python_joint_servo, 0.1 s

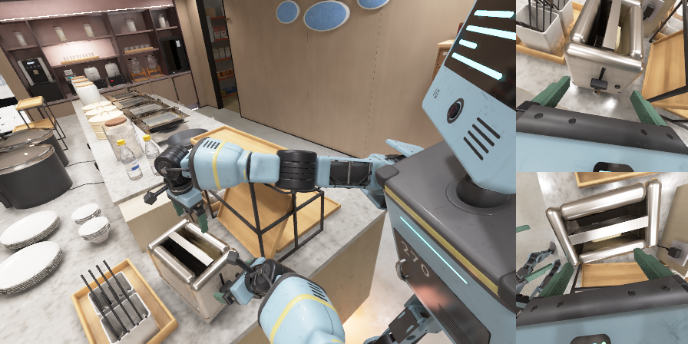R joints 131 -13 117 41 58 90 -64, 647 -309 1152, 4 -6 -100, 64 -76 7, 110. L joints 119 3 -111 88 55 -34 -117, 551 -161 1032, 51 -59 -63, -76 -66 0, 110. Torso joints 470. Camera 485 288 1639, -8 -85 -52, -98 17 -12
right.servo_j([2.287, -0.235, 2.046, 0.723, 1.004, 1.574, -1.108])
right.gripper.move(0.110)
left.servo_j([2.072, 0.058, -1.937, 1.536, 0.956, -0.585, -2.036])
left.gripper.move(0.110)
torso.move(0.470)

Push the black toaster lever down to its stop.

right.servo_j([2.285, -0.236, 2.046, 0.725, 1.004, 1.573, -1.109])
left.servo_j([2.086, 0.073, -1.933, 1.561, 0.965, -0.593, -2.036])
